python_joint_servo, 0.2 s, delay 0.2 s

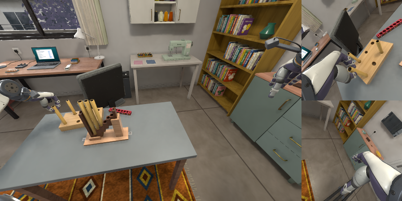R joints 92 52 -61 88 56 -102 54, 625 -369 1120, 0 0 -100, 87 -50 0, 96, tips 15 -12 123, 21 106 124, 4 106 125, -13 107 122, -28 104 102. L joints -8 74 28 77 79 -69 -16, 465 678 928, 0 1 -100, -100 -9 0, 10, tips 16 -34 125, 24 -59 125, 7 -60 126, -10 -40 62, -21 -39 56. Torso joints 636. Base. Camera 134 21 1360, 77 19 -61, 24 -97 0
right.servo_j([1.603, 0.900, -1.066, 1.539, 0.974, -1.772, 0.943])
right.gripper.move(0.096)
right.move_thumb(0.015, -0.012, 0.123)
right.move_index(0.021, 0.106, 0.124)
right.move_middle(0.004, 0.106, 0.125)
right.move_ring(-0.013, 0.107, 0.122)
right.move_little(-0.028, 0.104, 0.102)
left.servo_j([-0.142, 1.284, 0.495, 1.347, 1.377, -1.203, -0.285])
left.gripper.move(0.010)
left.move_thumb(0.016, -0.034, 0.125)
left.move_index(0.024, -0.059, 0.125)
left.move_middle(0.007, -0.060, 0.126)
left.move_ring(-0.010, -0.040, 0.062)
left.move_little(-0.021, -0.039, 0.056)
torso.move(0.636)
base.move(0.000, 0.000, 0.000)

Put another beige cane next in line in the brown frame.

left.servo_j([-0.117, 1.330, 0.506, 1.345, 1.399, -1.249, -0.266])
left.gripper.move(0.000)
left.move_thumb(0.017, -0.049, 0.120)
left.move_index(0.023, -0.053, 0.123)
left.move_middle(0.006, -0.049, 0.122)
left.move_ring(-0.010, -0.040, 0.058)
left.move_little(-0.021, -0.040, 0.053)
